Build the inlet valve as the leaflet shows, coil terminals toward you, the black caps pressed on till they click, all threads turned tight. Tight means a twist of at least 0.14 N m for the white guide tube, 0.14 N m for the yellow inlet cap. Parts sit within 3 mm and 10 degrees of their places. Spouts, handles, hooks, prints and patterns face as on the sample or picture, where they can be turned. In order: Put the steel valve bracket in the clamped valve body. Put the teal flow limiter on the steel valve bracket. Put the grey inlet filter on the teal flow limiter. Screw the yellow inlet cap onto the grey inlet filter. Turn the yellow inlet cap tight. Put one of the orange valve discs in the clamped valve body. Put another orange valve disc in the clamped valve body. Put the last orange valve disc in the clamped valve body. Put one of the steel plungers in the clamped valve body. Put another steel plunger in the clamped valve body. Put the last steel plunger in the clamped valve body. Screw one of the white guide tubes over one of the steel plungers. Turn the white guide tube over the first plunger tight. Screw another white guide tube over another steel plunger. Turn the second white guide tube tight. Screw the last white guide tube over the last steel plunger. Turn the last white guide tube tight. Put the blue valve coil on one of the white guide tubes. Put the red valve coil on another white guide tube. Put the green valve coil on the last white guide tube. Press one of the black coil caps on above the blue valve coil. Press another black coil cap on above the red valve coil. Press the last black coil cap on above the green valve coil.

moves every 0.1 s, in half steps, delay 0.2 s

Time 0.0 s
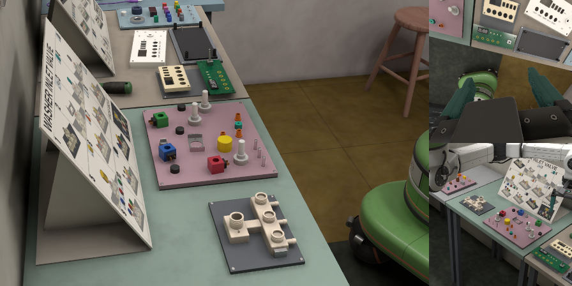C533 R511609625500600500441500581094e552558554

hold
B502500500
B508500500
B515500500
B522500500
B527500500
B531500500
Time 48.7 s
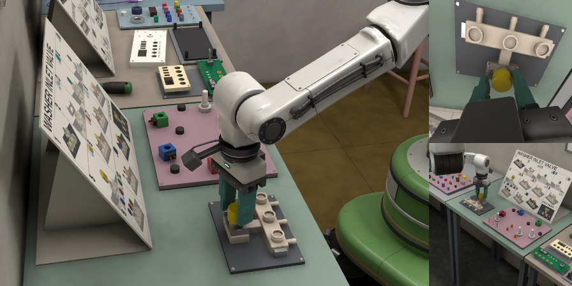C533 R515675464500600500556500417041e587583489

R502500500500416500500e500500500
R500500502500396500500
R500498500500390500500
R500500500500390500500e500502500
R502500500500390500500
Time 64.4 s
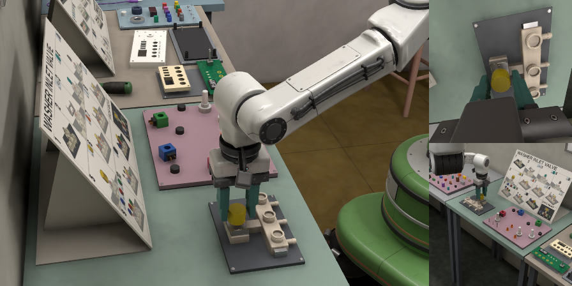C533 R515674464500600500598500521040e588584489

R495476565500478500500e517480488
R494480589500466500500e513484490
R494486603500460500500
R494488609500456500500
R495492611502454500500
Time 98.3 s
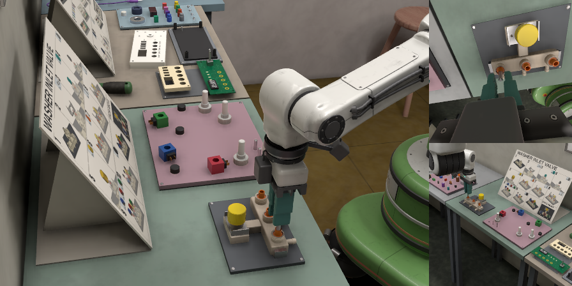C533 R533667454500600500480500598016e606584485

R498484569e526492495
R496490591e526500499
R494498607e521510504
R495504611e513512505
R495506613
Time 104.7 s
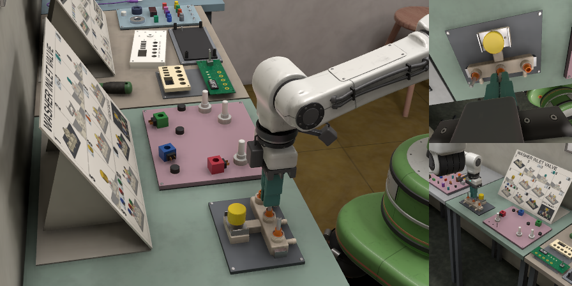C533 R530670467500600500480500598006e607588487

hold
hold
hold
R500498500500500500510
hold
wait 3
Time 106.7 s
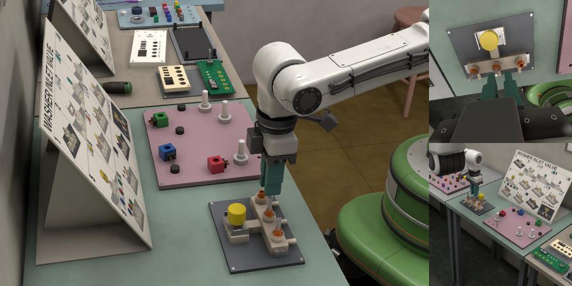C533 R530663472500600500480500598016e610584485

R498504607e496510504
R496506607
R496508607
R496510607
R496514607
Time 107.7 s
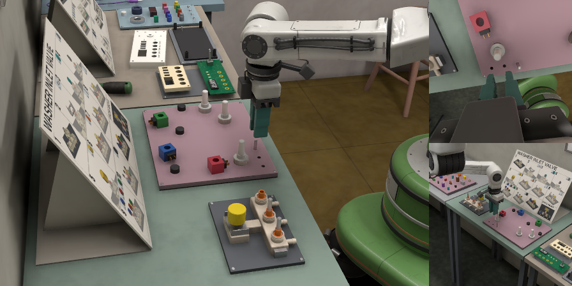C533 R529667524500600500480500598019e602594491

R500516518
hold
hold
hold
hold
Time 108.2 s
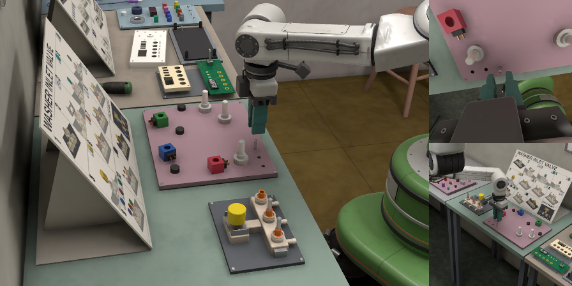C533 R528671530500600500480500598019e601597493

hold
hold
R500500498
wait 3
R500506500
R500516500
R500528502
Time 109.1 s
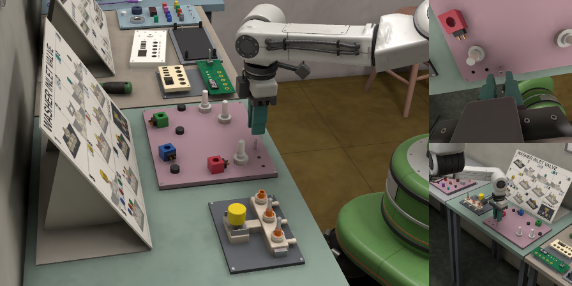C533 R528671530500600500480500598019e601597493

R500534502
R500534502
R502530500500500500481
R500520500
R500510500
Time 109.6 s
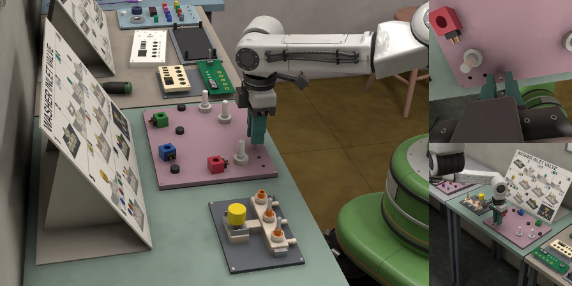C533 R528679530500600500480500598019e601601495

hold
hold
hold
R500500500
hold
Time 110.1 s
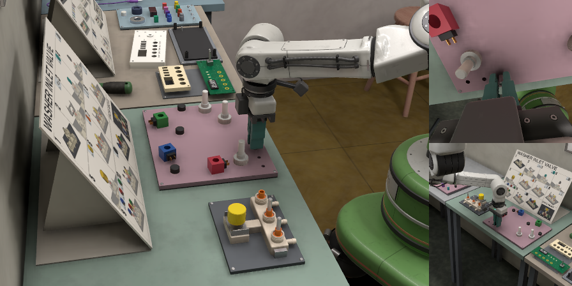C533 R528681530500600500480500598007e601601495

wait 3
R500494500
R500486500
R500474500
R500464498e496478486
R500450484
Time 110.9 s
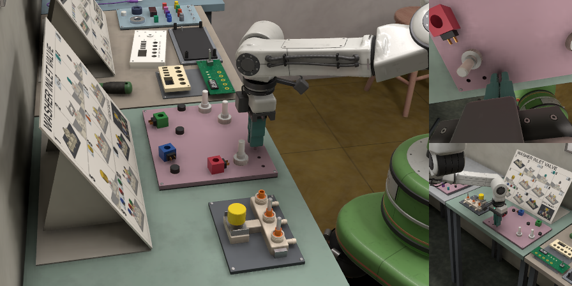C533 R528679530500600500480500598006e601601495

R500440466
R501444437
R498454414
R498466398
R498476394
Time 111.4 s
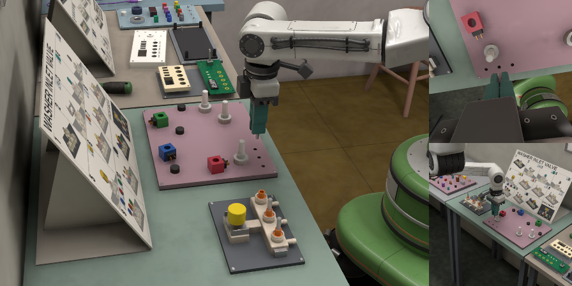C533 R528665518500600500480500598006e605592489

R500484391e516470484
R500488391
R499494400
R498500412
R498512434
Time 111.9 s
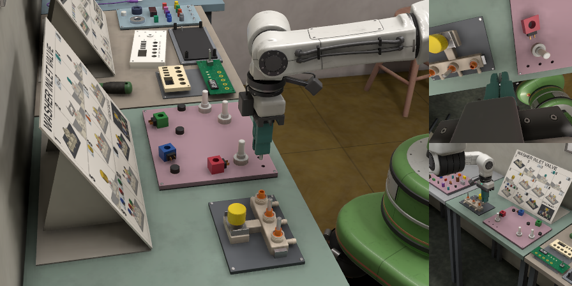C533 R528661490500600501480499598006e609585485

R499520456
R499524478
R501522492
R500516500
R500512502
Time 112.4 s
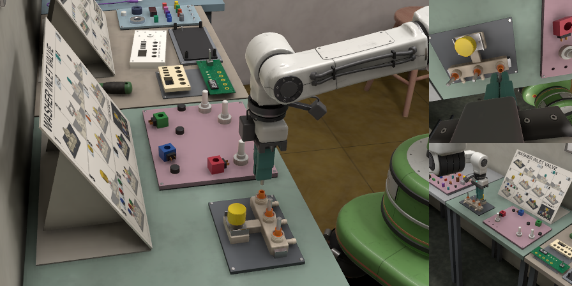C533 R528666479500600500480500598006e607587486

hold
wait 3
R500500500
R500504500
R500506500
R500508500
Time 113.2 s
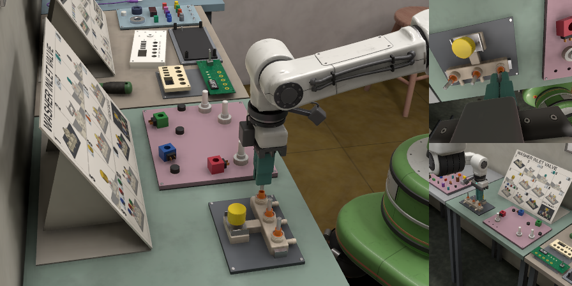C533 R528668480500600500480500598006e607588487

R500508500
R500510502e496498500
R500508502
R500508500
hold
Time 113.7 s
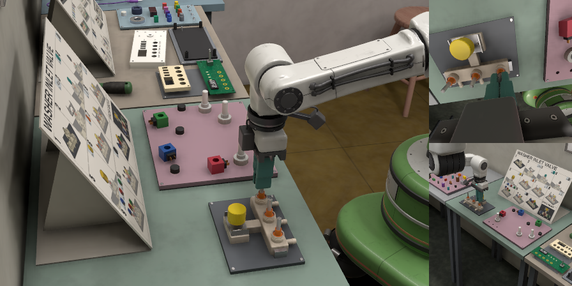C533 R528670480500600500480500598006e607588487

hold
hold
R500498500500500500510
hold
hold
hold
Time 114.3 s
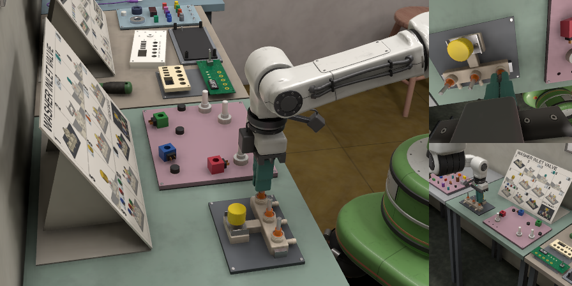C533 R527671480500600500480500598007e606588487

hold
hold
R500492500
R500484500
R500474500
R500468504500498500500
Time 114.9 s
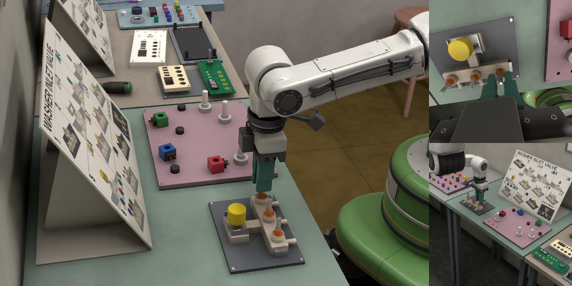C533 R528670479500600500480500598016e607588487

R498466516500488500500
R494470533500474500527
R488478558500454500500
R483488582500438498500e485514508
R481496597500426498500e477524513
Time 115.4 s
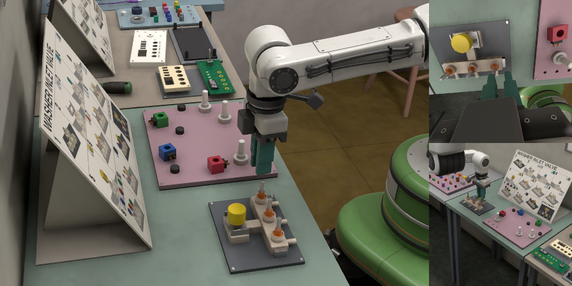C533 R526662486499600500462500593016e608586486

R479502601500422500500e476534519
R481508595500424500500e477542525
R484512586500432500500e475542527
R486518570500444500500e479538525
R490520551500458500500
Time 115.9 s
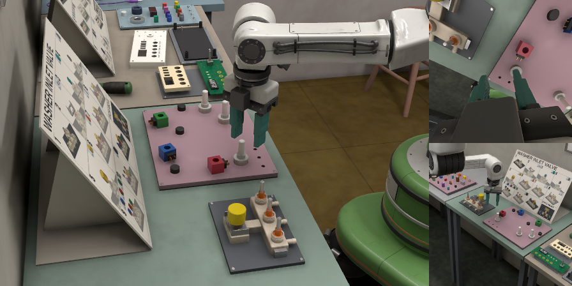C533 R521663511500600499414500551043e601595491

R495518529502476500500
R497514512500488500500
R498510504
hold
hold
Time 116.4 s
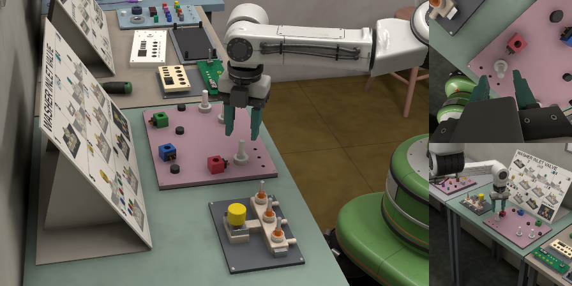C533 R520668518500600500405501531043e599601495

hold
R500506500
R502516500
R502532500
R502542498
R500546500
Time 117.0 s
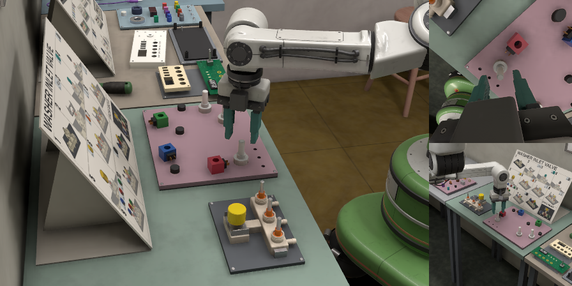C533 R520671518500600499405500531043e599602496

R500546500
R500540502e499510510
R500530502500500502460
R500518500500500502460
R502510500500500500460
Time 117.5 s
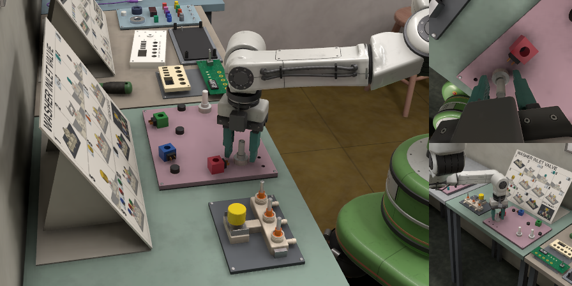C533 R520682518500600500405500531043e599606499

hold
R500500500500500500461
hold
hold
hold
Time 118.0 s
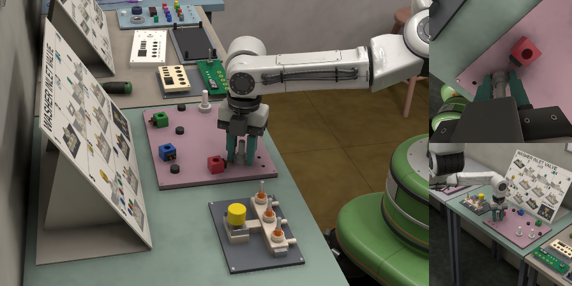C533 R520683518500600500405500531030e599606500

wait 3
R500492500
R500482500500498500500
R501464494500488500500
R504450481500472500500
R509444457500446500500e520488486
R515444434500422500500e529492489
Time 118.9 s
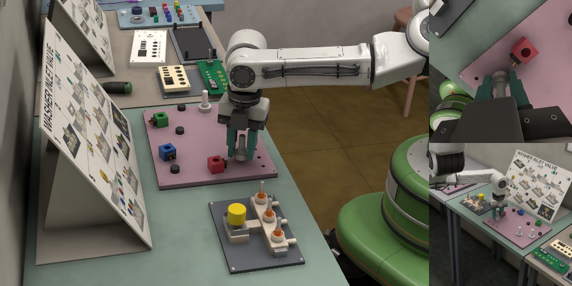C533 R520677516500600500402500522030e600605498

R517452418500408500500e531498492
R518462411500404500500e528502499
R519474405500404500500e522502499
R521480403500404500500e518500500
R521484403500404500500e512500499
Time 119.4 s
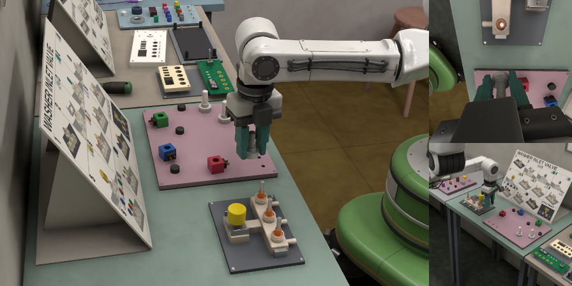C533 R524665495500600500416500445030e607604497

R521486403500404500500e506498497
R519488403500406500500e500496496
R519490403498406500500e493492495
R519494405498410500500e489490493
R518500413498418500500e485488492
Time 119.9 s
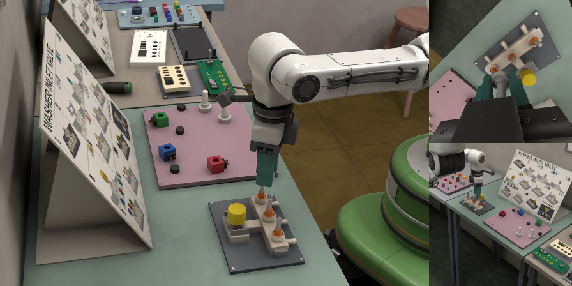C533 R530662470500600501488501401030e609603496

R514510430498440500500
R508518451498464500500
R505530475500484500500
R503536492
R500530500
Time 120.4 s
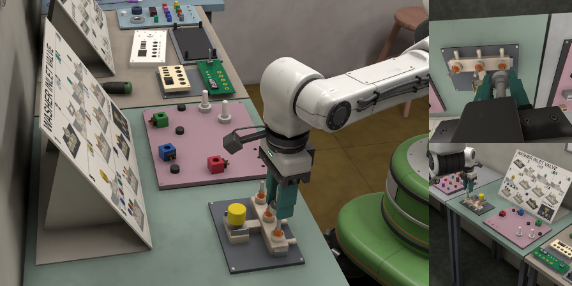C533 R533666454500600500535500406030e605602495

R498518502
R500508502
hold
hold
hold
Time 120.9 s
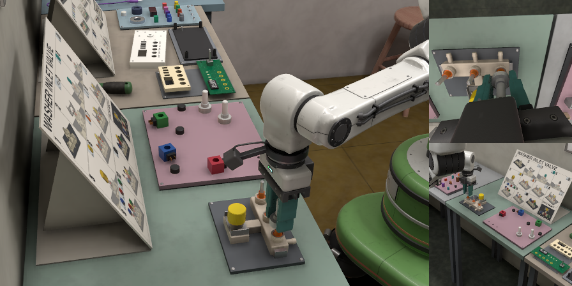C533 R533670454500600500535500406030e604603496

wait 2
R500500500
R500504500
R500508500
R500510500
R500510500
R500510500
R500510500
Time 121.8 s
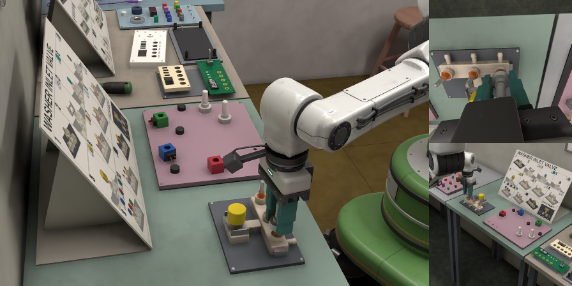C533 R533673454500600500535500406030e603604497

R500510500
R500510500
R500510500
R500510500
R500510502
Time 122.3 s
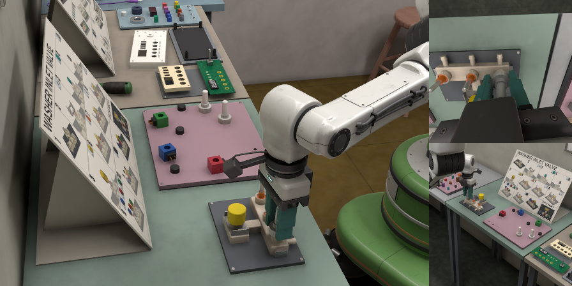C533 R533675453500600500535500406030e603604497

R500510502
hold
hold
R500502502
R500494502
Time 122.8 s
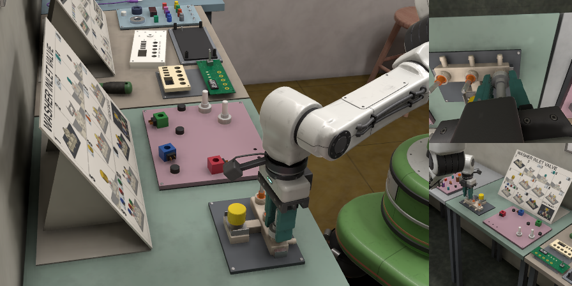C533 R533676453500600501535501406030e602604497

R500484500
R500478500
R500478500
R500480500e507490491
R502486500
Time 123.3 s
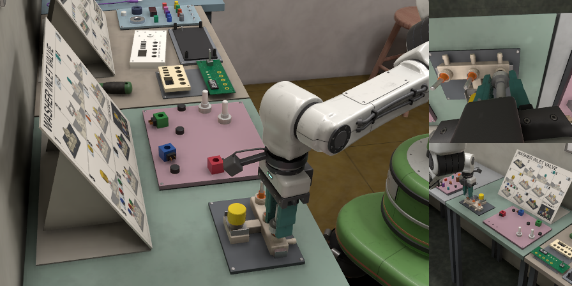C533 R533672454500600500535500406030e603604497

hold
hold
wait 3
R498500502
hold
hold
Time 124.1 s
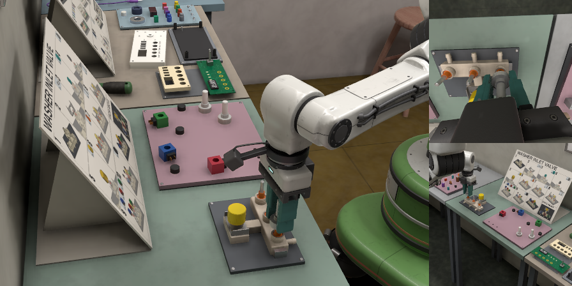C533 R533671454500600500535500406030e604603496

hold
R500500500
R502502500
R502506500
R502508500
R500510500
R500510500
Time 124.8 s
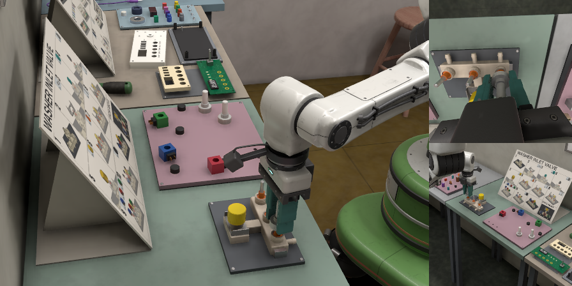C533 R533672454500600500535500406030e604603496

R500510500
R500508500498500500500
R500510500
R500510500
R500510500
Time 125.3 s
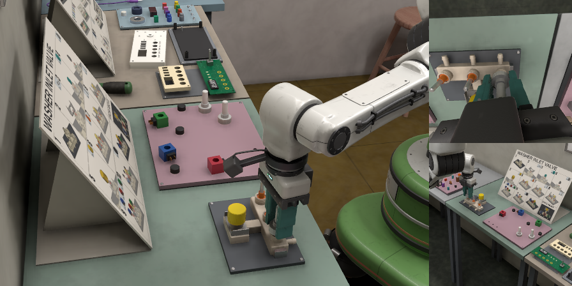C533 R533675454500600500535500406030e603604497

R500510500
R500508502
hold
R500504500
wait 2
R500504500500546500500
R500504500500590500500e501486492
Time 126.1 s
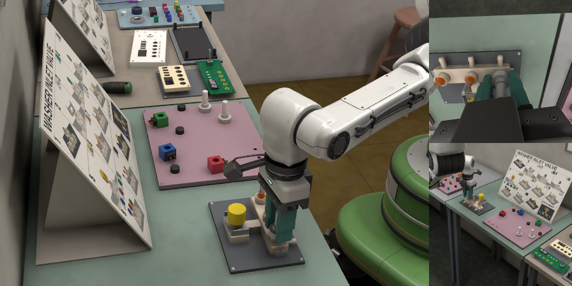C533 R533676454500600500535500406030e603605497

R500504500500612500500
R500504500500614500500
R500504502500616500500e503486490
R500504502500616500500
R500504502500616500500
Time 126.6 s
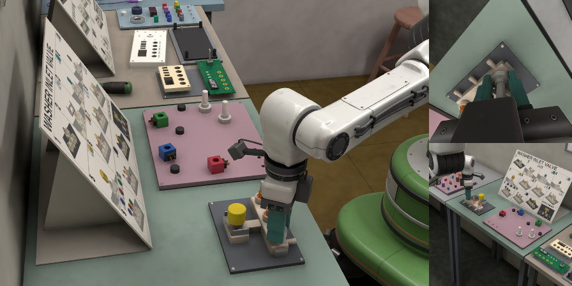C533 R533677453500600500446500416030e603601495

R500504502500616500500
R500504502500616500500e501486490
R500504502500614500500
R500504502500614500500
R500504502500616500500
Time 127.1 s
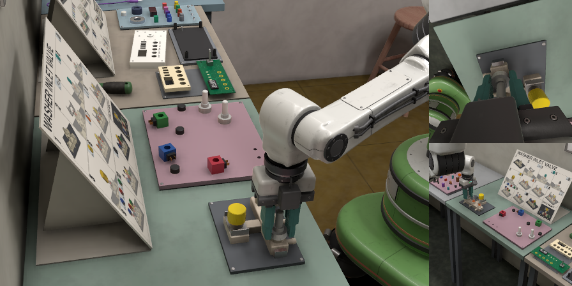C533 R533677453500600500400500502030e603598492

R500504502500616500500e499486492
R502504502500616500500
R502504502500616500500
R502504502500616500500
R502504502500616500500e499488494
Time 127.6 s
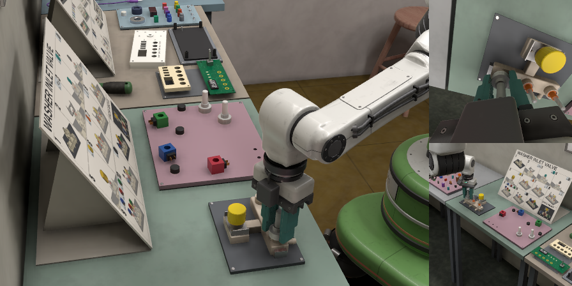C533 R533677453500600500451500587030e603595491

R502504502500614500500
R502504502500614500500
R502504502500616500500
R502504502500616500500e497488494
R502504500500616500500
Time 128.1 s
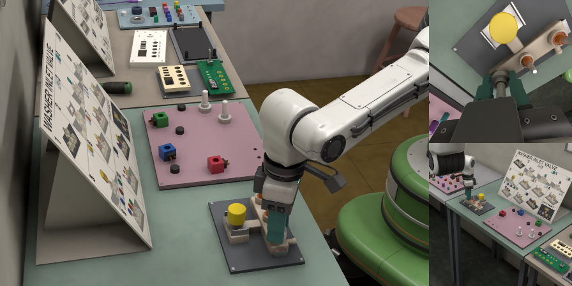C533 R533677454500600500549500587030e603593490

R502504500498616498500
R502504500498616500500
R502504500500614500500e500492496
R502504500500614500500
R502504500500616500500
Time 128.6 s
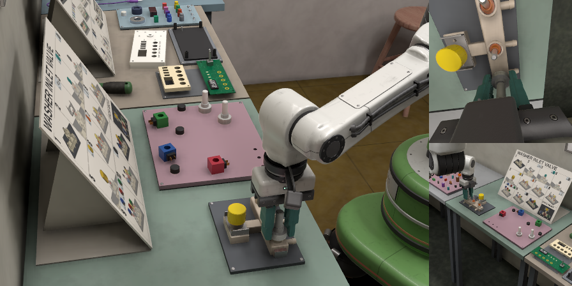C533 R533677454500600500600500503030e603590488

R500504500500612500500
R500504500500588500500e498492496
R500502500500558500510
R500502500500530500500
hold
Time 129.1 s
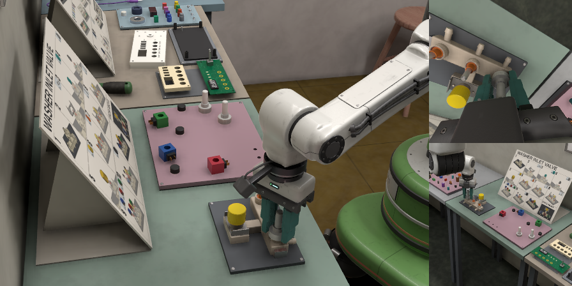C533 R533677454500600500570500428030e602588487

hold
hold
R500500500
R500500500500494500500
R500500500500456500500
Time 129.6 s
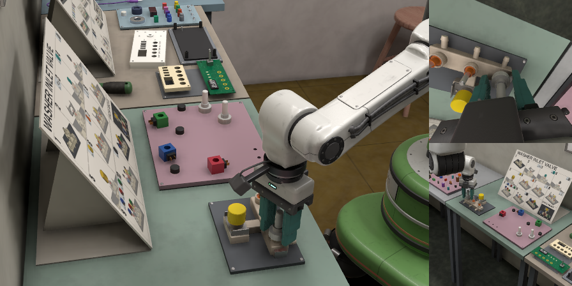C533 R533677454500600500566500425040e602588487

R500498500500414500500
R502498500500392500500e502504502
R500500502500388500500
R500500502498388500500
R500500502500388500500
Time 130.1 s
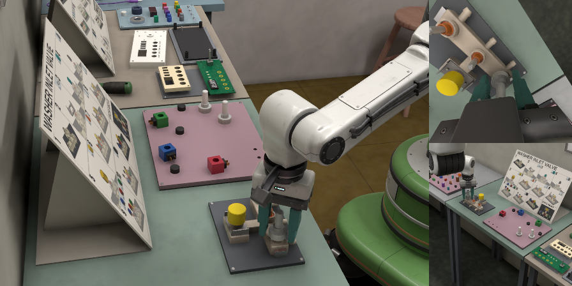C533 R533677453500600500599500487040e602589488

R500498500500388500500e500504502
R500500500500388500500
R500498500500388500500
R500500500500388500500
R500500500500388500500e500506502
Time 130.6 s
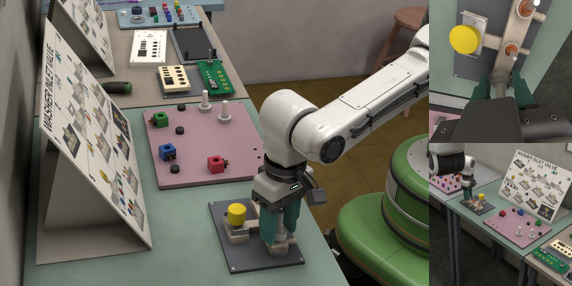C533 R533677454500600500564500577040e603592489

R500500500500388500500
R500498500500388500500
R500498502500388500500
R500500502500388500500e500506504
R500500500500388500500
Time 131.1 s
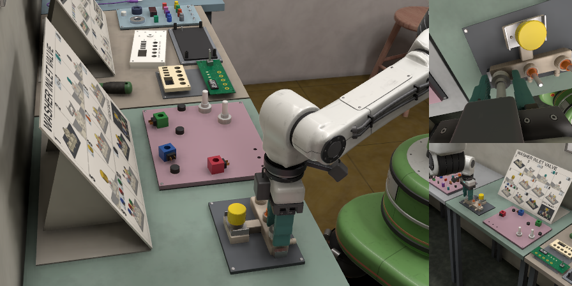C533 R533677454500600500469500595040e604595491

R500498500500388500500
R500498502500388500500
R500498500500388500500e501510506
R500500500500388500500
R500500500500388500500
